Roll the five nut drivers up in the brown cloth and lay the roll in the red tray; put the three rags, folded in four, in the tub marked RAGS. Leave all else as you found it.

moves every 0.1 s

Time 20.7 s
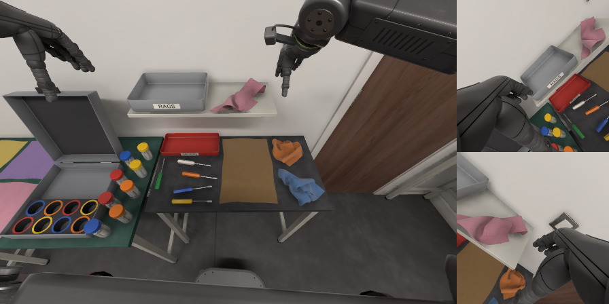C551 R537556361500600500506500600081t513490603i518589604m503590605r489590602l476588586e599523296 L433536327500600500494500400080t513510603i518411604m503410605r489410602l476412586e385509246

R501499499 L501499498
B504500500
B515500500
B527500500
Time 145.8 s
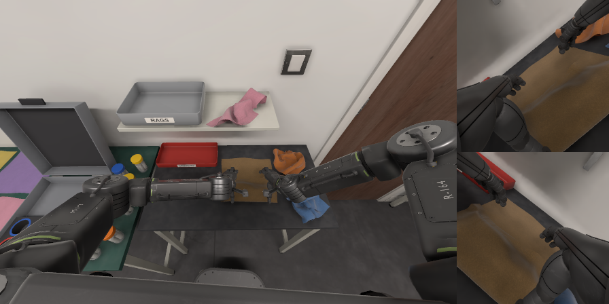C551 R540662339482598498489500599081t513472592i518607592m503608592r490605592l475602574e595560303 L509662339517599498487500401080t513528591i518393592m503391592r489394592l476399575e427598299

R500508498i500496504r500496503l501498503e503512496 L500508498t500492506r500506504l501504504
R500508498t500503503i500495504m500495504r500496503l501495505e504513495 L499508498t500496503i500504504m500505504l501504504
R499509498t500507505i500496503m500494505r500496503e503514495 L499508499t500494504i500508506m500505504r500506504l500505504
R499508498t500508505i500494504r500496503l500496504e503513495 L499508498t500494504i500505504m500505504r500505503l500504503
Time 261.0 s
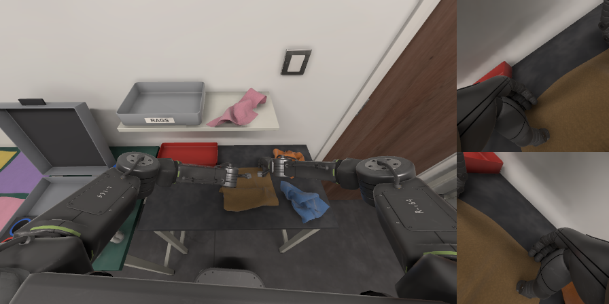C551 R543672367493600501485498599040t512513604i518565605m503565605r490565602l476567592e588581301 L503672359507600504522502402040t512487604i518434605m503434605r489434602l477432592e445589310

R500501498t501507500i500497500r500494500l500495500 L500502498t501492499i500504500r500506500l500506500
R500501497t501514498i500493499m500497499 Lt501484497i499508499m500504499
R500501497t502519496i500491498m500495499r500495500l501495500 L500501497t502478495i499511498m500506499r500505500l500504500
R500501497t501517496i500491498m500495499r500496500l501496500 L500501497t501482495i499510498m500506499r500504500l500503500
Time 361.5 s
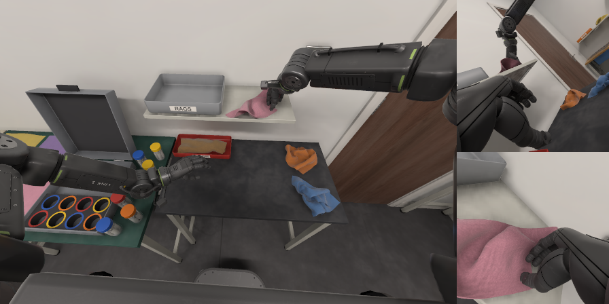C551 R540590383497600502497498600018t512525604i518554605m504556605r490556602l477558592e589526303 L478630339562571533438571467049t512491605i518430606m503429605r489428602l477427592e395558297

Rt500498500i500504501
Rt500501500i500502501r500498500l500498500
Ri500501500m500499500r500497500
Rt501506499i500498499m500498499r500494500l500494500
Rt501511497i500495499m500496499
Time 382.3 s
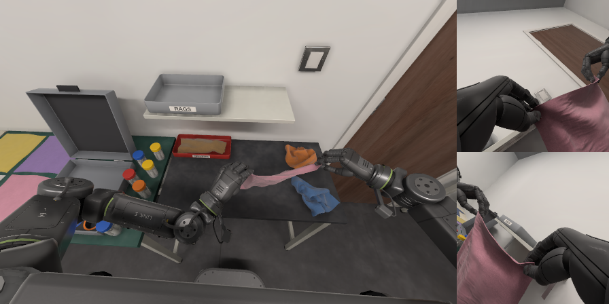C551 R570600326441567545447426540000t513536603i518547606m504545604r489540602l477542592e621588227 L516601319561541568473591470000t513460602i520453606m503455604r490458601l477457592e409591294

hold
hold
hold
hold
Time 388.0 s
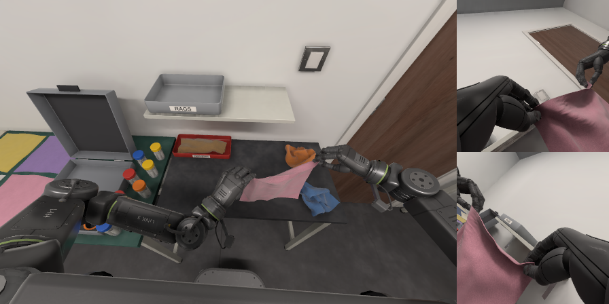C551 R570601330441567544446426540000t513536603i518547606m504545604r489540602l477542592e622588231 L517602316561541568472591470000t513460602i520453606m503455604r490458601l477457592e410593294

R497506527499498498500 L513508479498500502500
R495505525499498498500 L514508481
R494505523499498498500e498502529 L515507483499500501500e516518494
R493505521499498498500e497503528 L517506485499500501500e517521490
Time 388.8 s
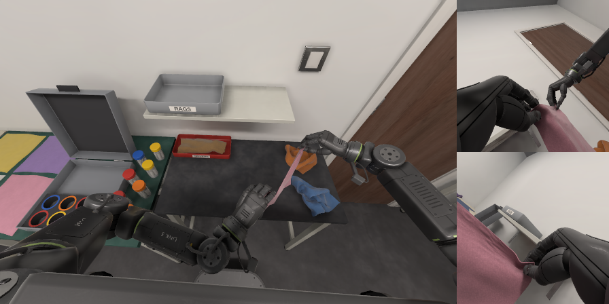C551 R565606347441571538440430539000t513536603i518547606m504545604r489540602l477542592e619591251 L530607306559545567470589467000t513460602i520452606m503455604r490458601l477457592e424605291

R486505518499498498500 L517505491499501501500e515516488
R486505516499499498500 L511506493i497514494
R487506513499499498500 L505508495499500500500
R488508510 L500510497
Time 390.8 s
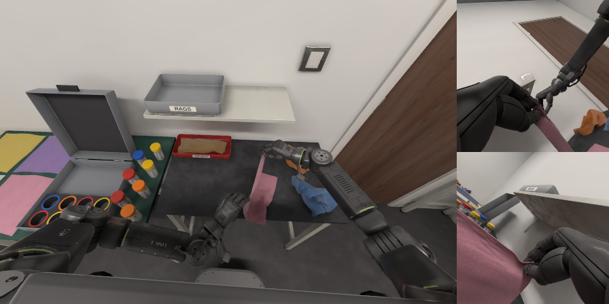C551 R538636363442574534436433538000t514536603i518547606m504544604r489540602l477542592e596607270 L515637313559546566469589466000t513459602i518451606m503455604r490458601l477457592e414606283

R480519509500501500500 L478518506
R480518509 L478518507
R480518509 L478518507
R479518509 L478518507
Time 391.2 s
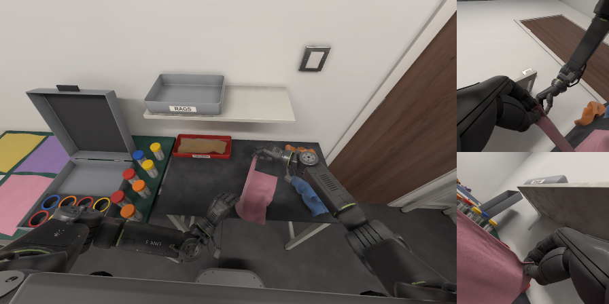C551 R531643366442574534436433538000t514536603i518547606m504544604r489540602l477542592e588610274 L508643316559546566469589466000t513459602i518451606m503455604r490458601l477457592e411604282

R479518509 L478517507e494494502
R479518510 L478517507
R479517510 L477517507
R479517510 L477517507
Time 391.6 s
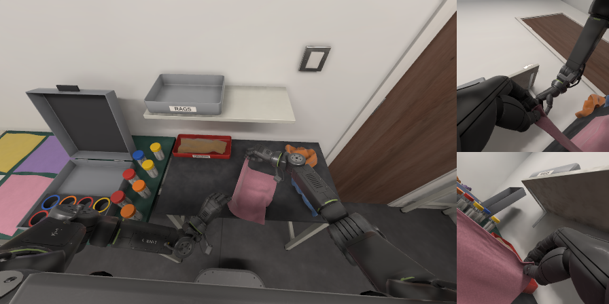C551 R523649370442574534436433538000t514536603i518547606m504544604r489540602l477542592e579611279 L500650320559546566469589466000t513459602i518451606m503455604r490458601l477457592e410603282

R480516509 L478516507
R487511506 L485511504
R494505503
hold
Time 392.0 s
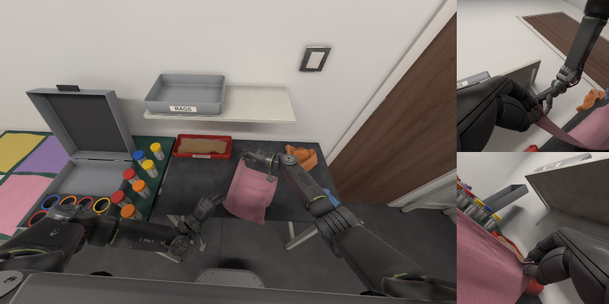C551 R519653372442574534436433538000t514536603i518547606m504544604r489540602l477542592e572610282 L496654322559546566469589466000t513459602i518451606m503455604r490458601l477457592e409602282

hold
hold
R512494498500501499500 L509494496499500501500
R521490496499501498500 L519490494
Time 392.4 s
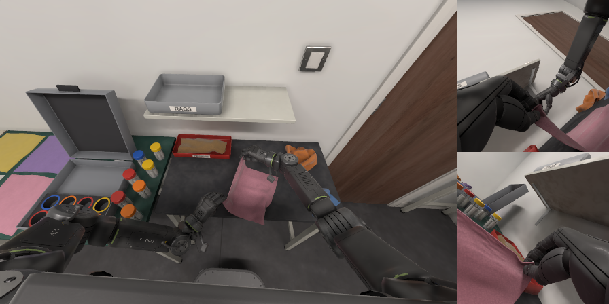C551 R521652372443575534436434539000t514536603i518547606m504544604r489540602l477542592e573611282 L498653322559547566469588465000t513459602i518451606m503455604r490458601l477457592e409603282

R528488494499500497500 L526488492499501501500
R530489493498500497500e528494494 L528489492499501502500
R530493493498500496500 L528492492
R529496493497501496500 L528495491498500501500
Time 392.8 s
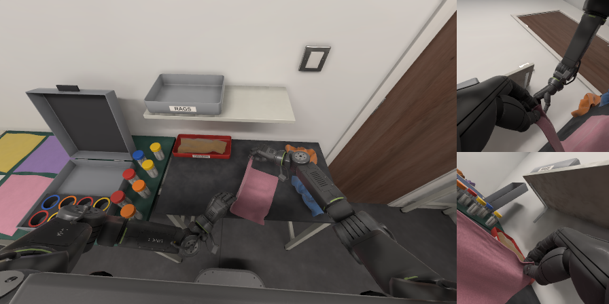C551 R529649370446578532433437540000t514536603i518547606m504544604r489540602l477542592e582609279 L506650320558549565467587464000t513459602i518451606m503455604r490458601l477457592e412605283

R528500491497501495500 L527499489
R528503489497500494500 L527503488e521511502
R528507488497500494500 L527507486
R528509488496500494500 L527509486
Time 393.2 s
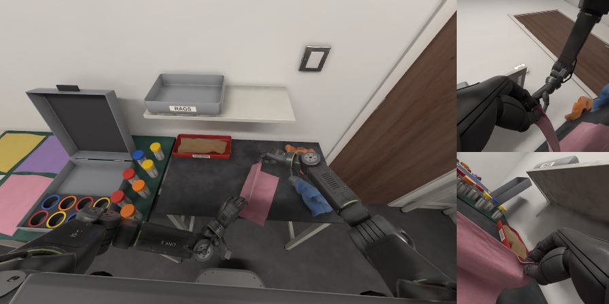C551 R540651366452583529429444543000t514536603i518547606m504544604r489540602l477542592e590607276 L518651316558550565467587463000t513459602i518451606m503455604r490458601l477457592e420609283

R526511489496500494500 L525511486
R523511490496500493500 L522512487
R520513490496500493500 L520513488
R519515491496500493500 L518515489
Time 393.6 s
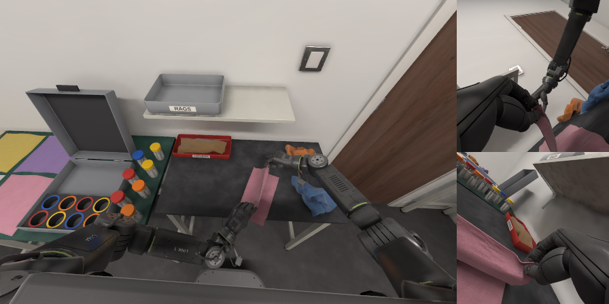C551 R548655362459588524424452545000t514536603i518547606m504544604r489540602l477542592e594606274 L526656312558550565467587463000t513459602i518451606m503455605r490458601l477457592e428614281

R517517492496500494500 L516517490
R516517493496501494500 L515518491
R514516494496501493500 L513518491
R512516495497501493500 L511516492
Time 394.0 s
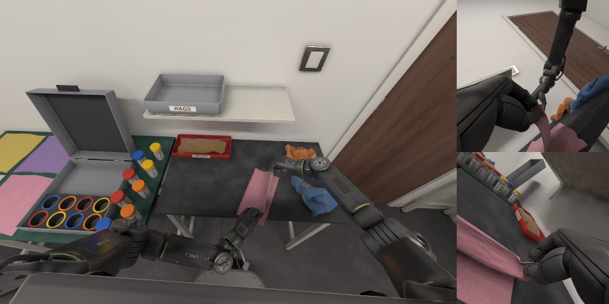C551 R553661360465591520422460547000t514536603i518547606m504544604r489540602l477542592e595605274 L531662310558549565467587463000t513459602i518451606m503455604r490458601l477457592e436618278

R510515495497500493500 L509515493
R509514496497500494500 L507515494
R508512497496500494500 L506514495
R506511498497500494500 L505512495
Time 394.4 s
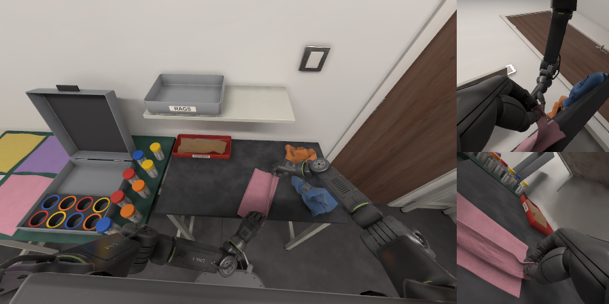C551 R557667359473595516419469549000t514536603i518547606m504544604r489540602l477542592e595605275 L535668308558549565467587463000t513459602i518451606m503455604r490458601l477457592e442620276

R504508498498500495500 L503508496
hold
hold
hold
hold
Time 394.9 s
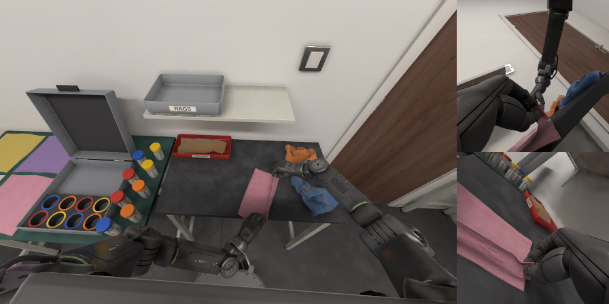C551 R558669358476596514417472549000t514536603i518547606m504544604r489540602l477542592e595604275 L536669308558550565467587463000t513459602i518451606m503455604r490458601l477457592e445620275

hold
R501500499501501502500 L499501498
R502501499503501504500 L499502497
R503501498504501506500 L500502497500500500500
R503502498504500507500 L500502497
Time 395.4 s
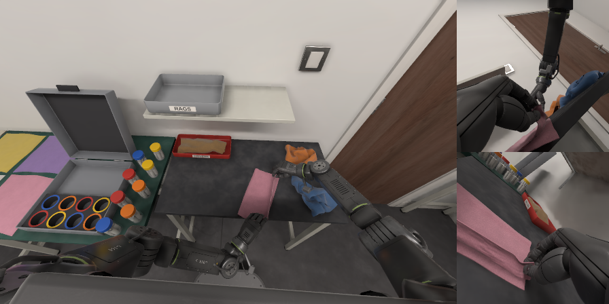C551 R558670358472595517419468549000t514536603i518547606m504544604r489540602l477542592e594605275 L536670308558550565467587463000t513459602i518451606m503455605r490458601l477457592e446620274

R502502498504500507500 L501502497500499500500e502502494
R503502498505500506500 L501502497e502503492
R503502498505501506500 L501502497
R503502498504501506500 L500502497
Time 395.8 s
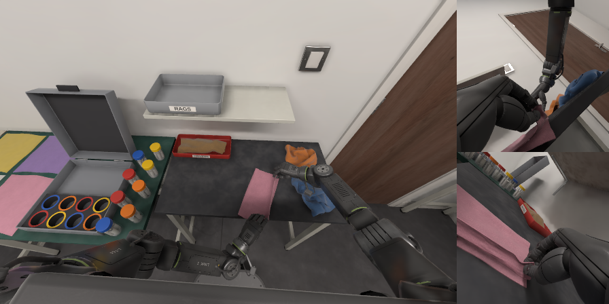C551 R559670358465591521422459547000t514536603i518547606m504544604r489540602l477542592e591607274 L537671307557550565467587462000t513459602i518451606m503455604r490458601l477457592e447621272

R503502498504500507500 L500502497500499500500
R503502498504500506500 L500502497
R503502498504500506500 L501503497
R503502498504500506500 L501502497500499500500t502486493
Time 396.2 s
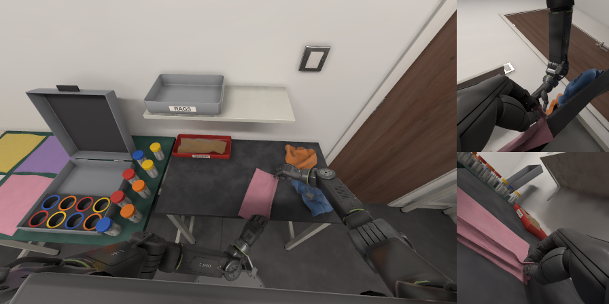C551 R560671357458587525425451545000t514536603i518547606m504544604r489540602l477542592e589608275 L538672307556550566468587462000t513459602i518451606m503455604r490458601l477457592e448622271

R501501499t501513494i499489496m500498499r500502500l500502500 L501500498t501491496i499512495m501503498r500498501l500499500
R499499500502501502500t500502499i499496498m500502500r500506500l499506500 L500498499t500502501i499505498m500499500r500495501l499495500
R498498501t499492501i499503500m500506501r500509500l499510500 L499497500t500513503i499498499m500494501r500491501l499491500
R497497501t499494501i499501500m500504501r500507500l500507500 L499496500t499511503i499501499m500497501r499494501l500495500
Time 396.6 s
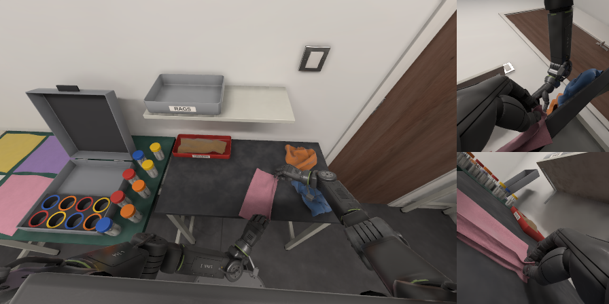C551 R560671358455585527427447544000t514536603i518547606m504546604r489544602l477545592e587609276 L539672307556550567468587462000t513461602i518450606m503454605r490455602l477455592e449622271

R497497501t499488501i500507500m500508501r500508500l500507500 L499496501t499516502i500495499m500492501r499491500l500492500
R497497500t499495501i500503500m500503500r500504500 L500496500t500505500i500498500m500498500r500498500l500497500
R500498498t499494501i500505500m500505500r500505500l500506500 L499497496t500507500i500494500m500494500r500494500l500493500
R504499496i500502500m500502500l500503500 L498498491t500500499i500499500m500499500r500499500l500497500
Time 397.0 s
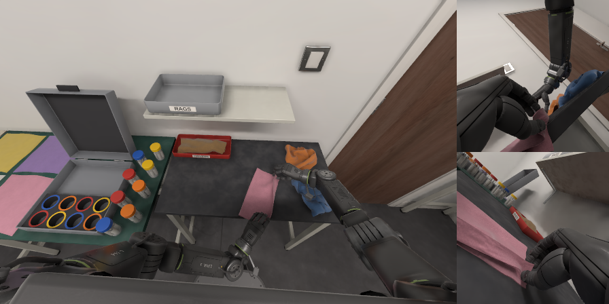C551 R559671358455585528427447544013t513527604i518552605m504553605r489552602l477554592e587609276 L539671307556550566468587462014t513475605i518448605m503447605r490447602l477446592e448622271

R507499495t500494500i500503500m500503500r500503500l500503500 L497499488t500504500i500495500m500495500r500495500l500494500
R508498494t500494500i500501500m500501500 L497499487t500501500i500498500m500498500r500498500l500498500
R508498493t500492500i500502500m500502500r500502500l500502500 L497500489t500505500i500495500m500496500r500495500l500496500
R508498493t500492500i500502500m500502500r500502500l500502500 L497500490t500502500i500498500m500498500r500498500l500498500
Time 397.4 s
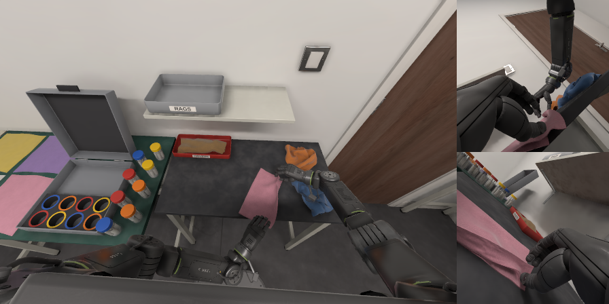C551 R562670357455585528427447544019t513524604i518555606m504555605r489555602l477557592e589609274 L538670303556550566468587462021t512478604i518443605m503443606r489443602l477441592e447623269

R508498493l500502500e508497496 L496500492t500504500i500496500m500496500r500496500l500496500
R509497493t500493501i500502500m500502500r500502500l500502500e510497494 L496499494i500498500m500498500r500498500l500498500
R509493492499502500500e513498488 L494500496500497500500t500505500i500496500m500496500r500496500l500496500
R510488492499503499500t500495501i500502500m500502500r500502500l500502500e517499482 L492502497500494500500t500502500i500498500m500498500r500498500l500498500e499504488
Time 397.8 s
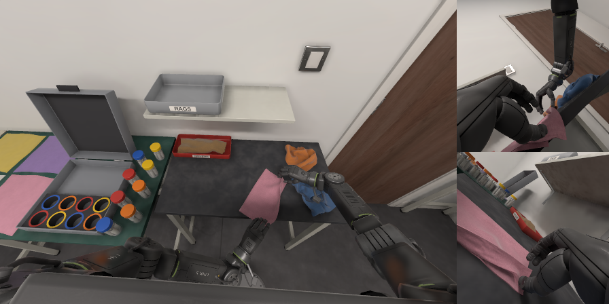C551 R566669354455585528428447545027t513518604i518557605m504558605r489558602l477559592e593608271 L537670301555550567468587461029t512481604i518440605m503440606r489439602l477438592e446623268

R510482491499504499500e520497478 L488503498500491500500t500505500i500496500m500496500r500496500l500495500e498505481
R511477491500504499500t500501500i500502500m500502500r500502500l500502500e523494477 L484505499501490500500t500502500i500498500m500498500r500498500l500498500e497506477
R511474490500504499500t500503500l500502500 L481506500501489500500t500505500i500495500m500495500r500495500l500495500e497505477
R510473490499504499500t500502500i500502500m500502500r500502500l500502500 L481506501500489500500t500502500i500498500m500498500r500498500l500499500e498505477
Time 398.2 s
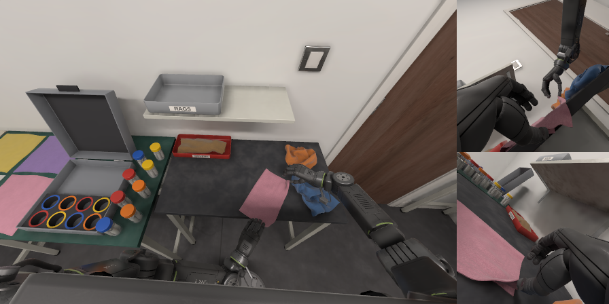C551 R570662352458586529429449549030t513517605i518559606m504560605r489560602l477561592e601606263 L531672301547550573473587458037t512485604i518436605m503436606r489435602l477434592e445625261

R510474489499505499500 L484505501500491500500t500504500i500496500m500496500r500496500l500496500e499503481
R510475489499506499500i500502500m500502500r500502500l500502500 L488504501500493500500e501502486
R510477489498506498500 L491503504e501501494
R509478489498507498500t500499500i500502500r500502500l500502500 L494502508
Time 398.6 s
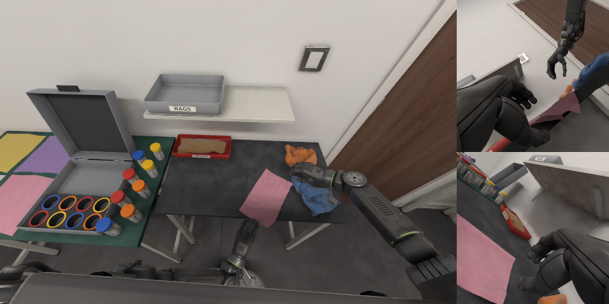C551 R574653348462587531432451555032t513517605i518561606m504562605r489562602l477564592e610601255 L527674302540550577477587456044t512489604i518432605m503432606r489432602l477430592e445626256

R509479488498508498500i500501500m500501500r500501500 L495502514500499500500
R509479487498508498500t500498500i500501500m500501500r500501500 L497501517
R509479487497508497500l500501500 L499501520
R508480487497507497500 L500500520
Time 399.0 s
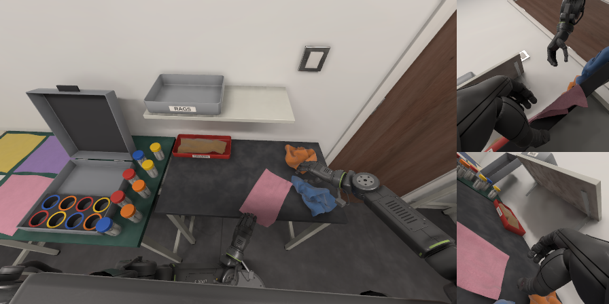C551 R578646344468590531436455563034t512516605i518563606m504563605r489563602l477565592e617594248 L526675308539550577477587456044t512489604i518432605m503432606r489432602l477430592e445625258

R505486491498505498500 L500499514
hold
L499499501
hold
